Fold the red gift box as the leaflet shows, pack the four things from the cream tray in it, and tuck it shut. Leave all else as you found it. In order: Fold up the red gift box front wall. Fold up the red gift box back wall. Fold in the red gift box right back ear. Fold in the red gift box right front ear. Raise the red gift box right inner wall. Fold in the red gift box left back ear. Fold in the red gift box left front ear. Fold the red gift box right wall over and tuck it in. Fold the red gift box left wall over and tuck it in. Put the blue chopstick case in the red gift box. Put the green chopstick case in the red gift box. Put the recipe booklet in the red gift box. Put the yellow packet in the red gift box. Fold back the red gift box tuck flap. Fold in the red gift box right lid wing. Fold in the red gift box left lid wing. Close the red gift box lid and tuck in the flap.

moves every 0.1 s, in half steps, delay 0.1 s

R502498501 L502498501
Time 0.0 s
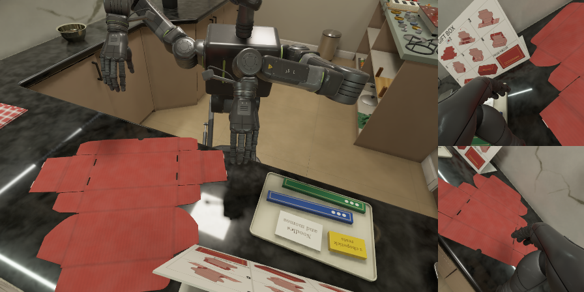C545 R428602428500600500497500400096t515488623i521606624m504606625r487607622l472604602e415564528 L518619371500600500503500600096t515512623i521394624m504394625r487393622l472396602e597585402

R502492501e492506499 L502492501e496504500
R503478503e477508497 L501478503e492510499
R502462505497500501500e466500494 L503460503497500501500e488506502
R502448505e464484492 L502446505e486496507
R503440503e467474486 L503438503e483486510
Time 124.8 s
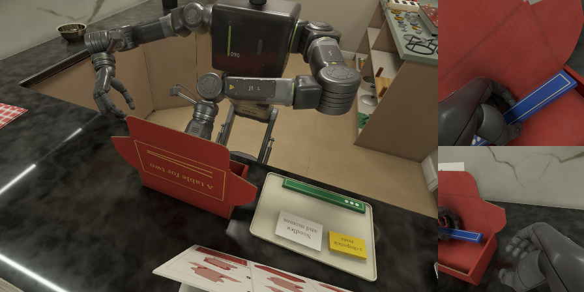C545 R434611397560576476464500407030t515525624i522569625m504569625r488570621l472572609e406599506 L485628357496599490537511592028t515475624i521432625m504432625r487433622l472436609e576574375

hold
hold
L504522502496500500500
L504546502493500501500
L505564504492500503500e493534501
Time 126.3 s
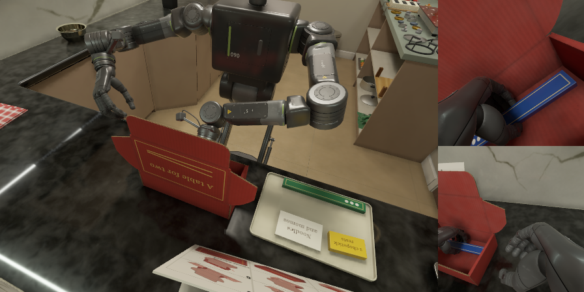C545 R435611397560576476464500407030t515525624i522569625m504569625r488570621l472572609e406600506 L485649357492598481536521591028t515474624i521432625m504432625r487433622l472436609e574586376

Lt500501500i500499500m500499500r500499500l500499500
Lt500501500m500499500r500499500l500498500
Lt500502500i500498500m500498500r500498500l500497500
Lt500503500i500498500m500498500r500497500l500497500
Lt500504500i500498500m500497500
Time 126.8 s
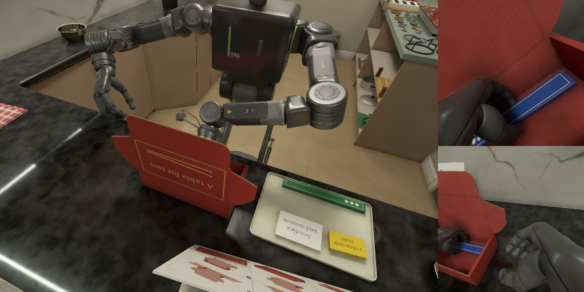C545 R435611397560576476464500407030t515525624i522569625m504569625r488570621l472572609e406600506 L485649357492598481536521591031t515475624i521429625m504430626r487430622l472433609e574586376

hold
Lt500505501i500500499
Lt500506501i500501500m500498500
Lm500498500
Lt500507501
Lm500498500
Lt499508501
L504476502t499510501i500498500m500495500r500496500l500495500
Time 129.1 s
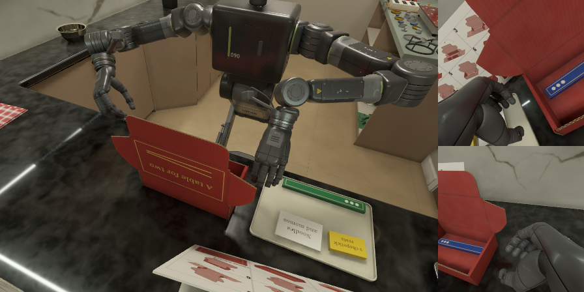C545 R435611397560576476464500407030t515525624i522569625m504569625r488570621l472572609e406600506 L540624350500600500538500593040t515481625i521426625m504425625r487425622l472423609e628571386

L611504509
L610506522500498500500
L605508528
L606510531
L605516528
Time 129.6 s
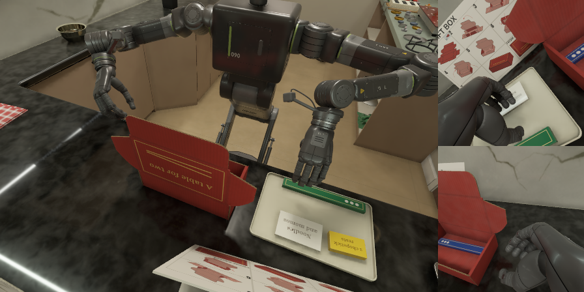C545 R435611397560576476464500407030t515525624i522569625m504569625r488570621l472572609e406600506 L567626354500600500537501593040t515481625i521426625m504425625r487425622l472423609e651574405

L603524523501498498500
L588544506
L563570485
L536568476
L516538483
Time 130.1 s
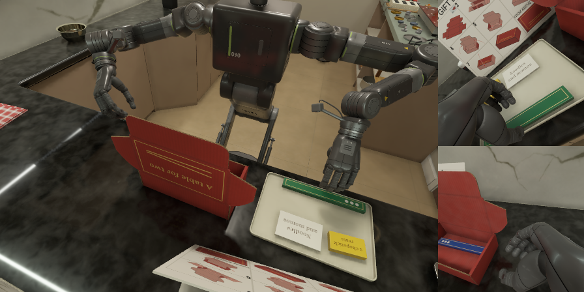C545 R435611397560577476464500407030t515525624i522569625m504569625r488570621l472572609e406600506 L586639354500600500536500593040t515481625i521426625m504425625r487425622l472423609e660576420

hold
L498498499
hold
hold
hold
L498498499
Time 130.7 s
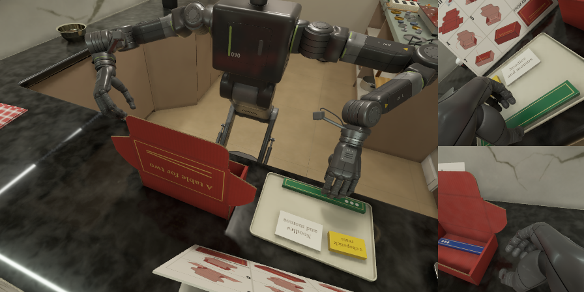C545 R435611397560577476464500407030t515525624i522569625m504569625r488570621l472572609e406600506 L587640354500600500536500593040t515481625i521426625m504425625r487425622l472423609e660576420

L496498498
hold
hold
hold
L497514497
L496528494
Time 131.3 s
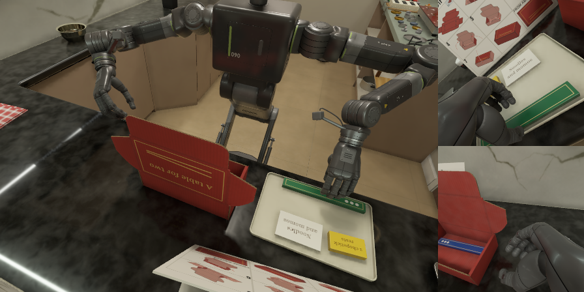C545 R435611397560577476464500407030t515525624i522569625m504569625r488570621l472572609e406600506 L586640353500600500536500593040t515481625i521426625m504425625r487425622l472423609e660576419

L497536492
L498536495
L499528497
L500518500
L500506496
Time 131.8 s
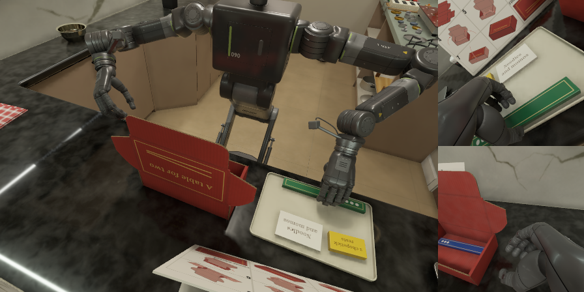C545 R435611397560577476464500407030t515525624i522569625m504569625r488570621l472572609e406600506 L586648352500600500536500593040t515481625i521426625m504425625r487425622l472423609e658577416

L497502492
L496500490
L496500488
L498500490t501497499
L498498495t501496499
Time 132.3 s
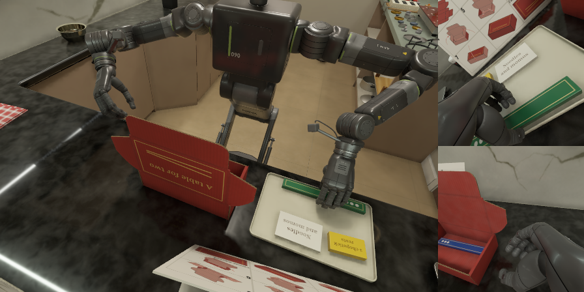C545 R435611397560577476464500407030t515525624i522569625m504569625r488570621l472572609e406600506 L585649350500600500536500593043t515484625i521426625m504425625r487425622l472423609e657578414

L498496499t501495499
L500492500
Lt500496500
Lt500500501
L499508502
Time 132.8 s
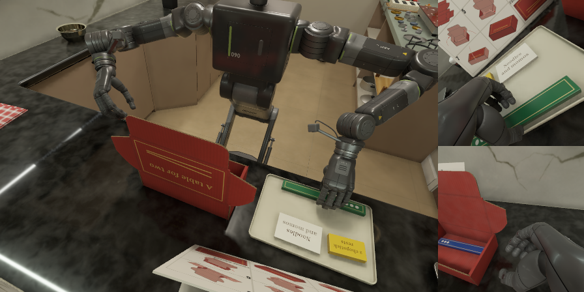C545 R435611397560577476464500407030t515525624i522569625m504569625r488570621l472572609e406600506 L585648350500600500536500593038t515479624i521426625m504425625r487425622l472423609e657578415

L499516502t500502500
L500514500
L502514501
L502514501
hold
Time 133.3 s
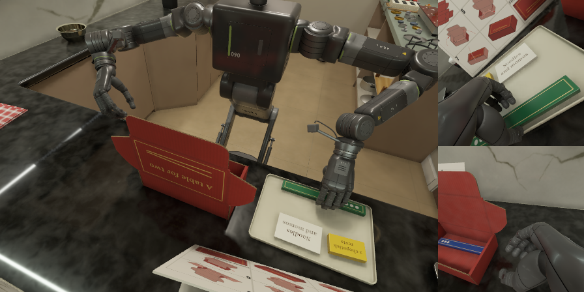C545 R435611398560576476464500407030t515525624i522569625m504569625r488570621l472572609e406600506 L585648350500600500536500593040t514480624i521426625m504425625r487425622l472423609e657578414

Lt501501501
L502508501
L502500501
L502496501t502501501
hold
L499496497t501500500
L499498493t499500500
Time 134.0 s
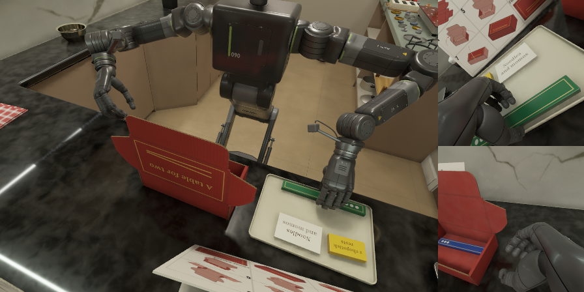C545 R435611397560577476464500407030t515525624i522569625m504569625r488570621l472572609e406600506 L585648350500600500536500593041t516481625i521426625m504425625r487425622l472423609e657578414

L496498490
L495500487
L496500490
hold
hold
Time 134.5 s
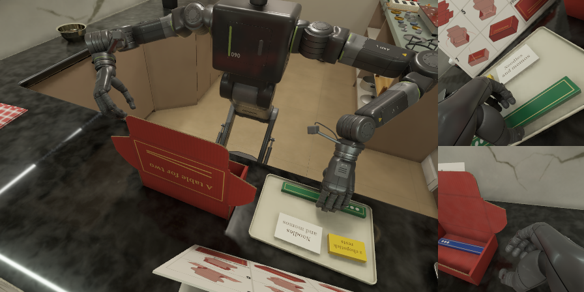C545 R435611397560577476464500407030t515525624i522569625m504569625r488570621l472572609e406600506 L584648347500600500536500593041t515481625i521426625m504425625r487425622l472423609e656578413

L500500504
L500504504
L501508503
L502510501e498494495
L500506500
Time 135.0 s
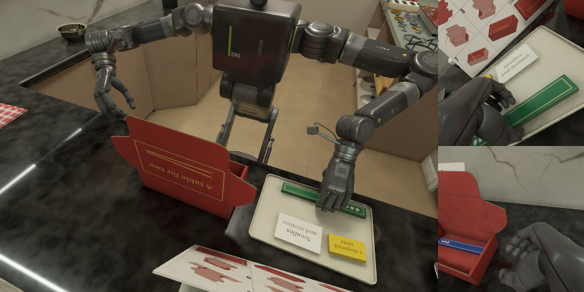C545 R435611397560577476464500407030t515525624i522569625m504569625r488570621l472572609e406600506 L584649348500600500536500593041t515481625i521426625m504425625r487425622l472423609e656578412

L500502500
hold
hold
Lt500500499
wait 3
Lt500495500i500506500m500506500r500506500l500506500
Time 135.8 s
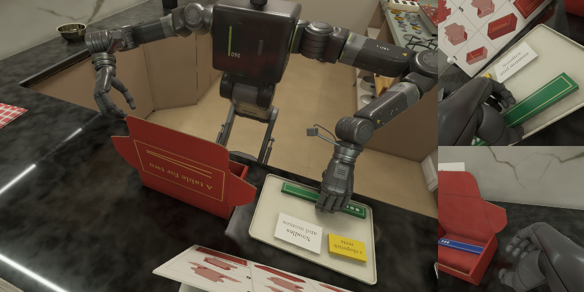C545 R435611397560577476464500407030t515525624i522569625m504569625r488570621l472572609e406600506 L584650348500600500536500593040t515480624i521426625m504425625r487425622l472423609e656577412

Lt500490500i500510500m500511500l500510500
Lt500497500i500502500m500501500r500505500l501505500
Lt500493499i500503499m500500499r500505500l501504500
Lt501489498i500505499m500500499
Lt501490498i500506499m500502499r500503499
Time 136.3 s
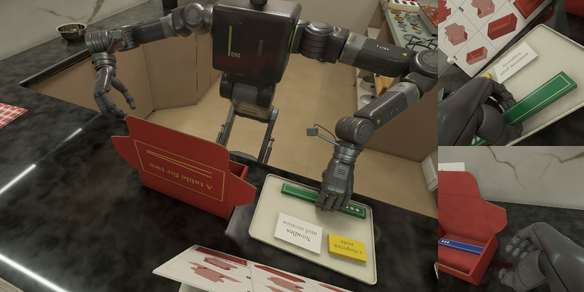C545 R435611397560577476464500407030t515525624i522569625m504569625r488570621l472572609e406600506 L584650348500600500536500593029t515475624i521431625m504430625r487432622l473432609e656577412

Lt501490498i499507499m500503500r501503499l500502500
Lt500489498m500503500l500502500
hold
Li500507498
hold
L500492500
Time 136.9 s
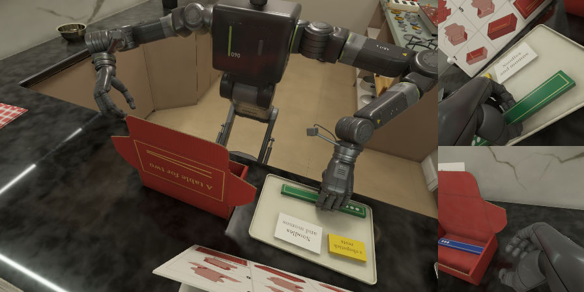C545 R435611397560577476464500407030t515525624i522569625m504569625r488570621l472572609e406600506 L584650348500600500536500593028t516474624i521432625m504432625r488433622l473434609e656577412

L495458502
L487420505
L462410514
L435424527500502500500
L412442535500504500500
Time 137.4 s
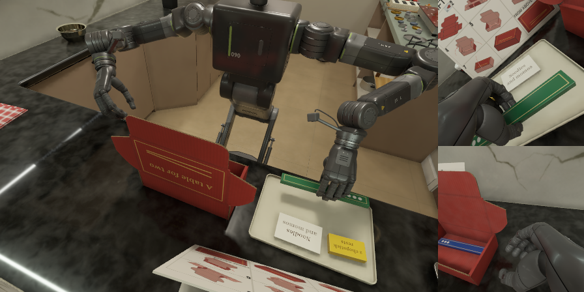C545 R435611397560577476464500407030t515525624i522569625m504569625r488570621l472572609e406600506 L577635351500600500536500593028t515475624i521432625m504432625r488433622l473434609e655575411

L405454536
L401466535
L400472532500502500500e437484428
L395478528e419482423
L396484522e410484426
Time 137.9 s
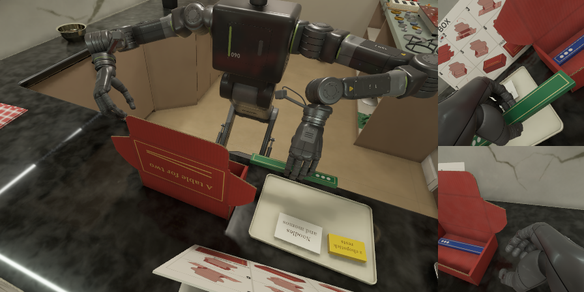C545 R435611397560577477464500407030t515525624i522569625m504569625r488570621l472572609e406600506 L553626360500600500538500592028t515475624i521432625m504432625r488433622l473434609e641572394

L393492518e402490429
L392498516e395496435
L391500513e387498443
L390498515e390496452
L392498516e388494462
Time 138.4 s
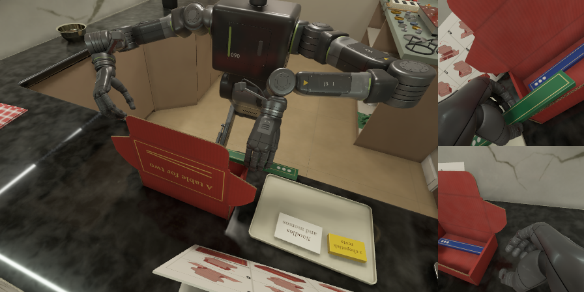C545 R435611397560577477464500407030t515525624i522569625m504569625r488570621l472572609e406600506 L525626363501600500538500592028t515475624i521432625m504432625r488433622l473434609e614571379

L392498516
L394498515
L394500517502500501500
L397508520510500498500e385504496
L407514522515500495500e395504502
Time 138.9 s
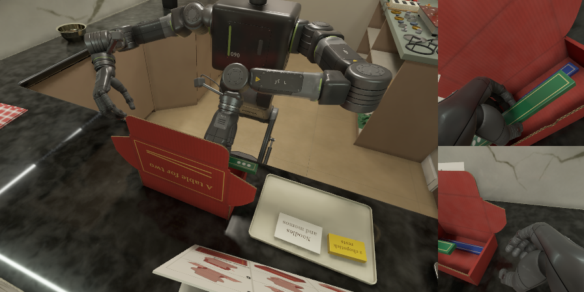C545 R434612397560576477464500407030t515525624i522569625m504569625r488570621l472572609e406600506 L498626368502600503538497592028t515475624i521432625m504432625r488433622l473434609e585571375

L441510517512500496500
L480502507
L502498501
hold
hold
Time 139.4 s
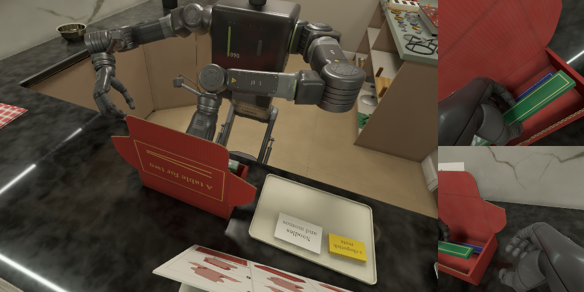C545 R435611397560577477464500407030t515525624i522569625m504569625r488570621l472572609e406600506 L490628370503600508538491592028t515475624i521432625m504432625r488433622l473434609e577572375

hold
hold
L504496502
L506496502
hold
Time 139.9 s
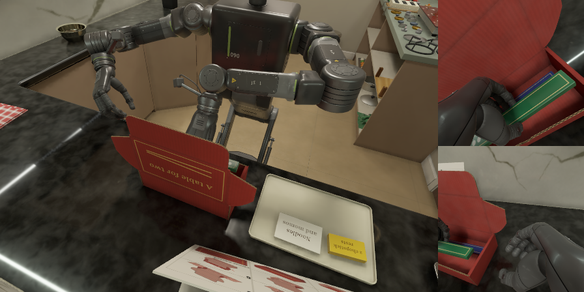C545 R435611397560576476464500407030t515525624i522569625m504569625r488570621l472572609e406600506 L490628370503600508538491592028t515475624i521432625m504432625r488433622l473434609e577572375

hold
Lt499488497i500506499m500502499r499501500
hold
L502512501
L504536502505500498500t500489497m500503499r500503499
L504556502508500497500
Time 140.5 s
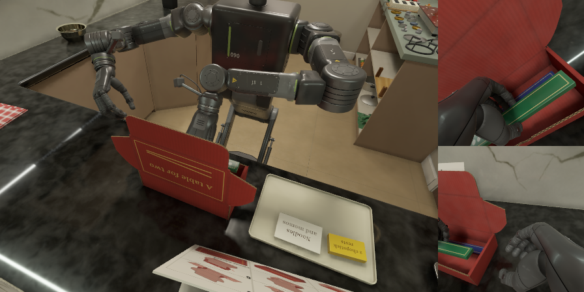C545 R435611397560576476464500407030t515525624i522569625m504569625r488570621l472572609e406600506 L490630370504600508538491592028t515474624i521431626m504431625r487432622l473434609e577574375

L503562499508500497500
L503562499507500499500
L503562499508500497500e492530503
L502552501e492522503
L502536501
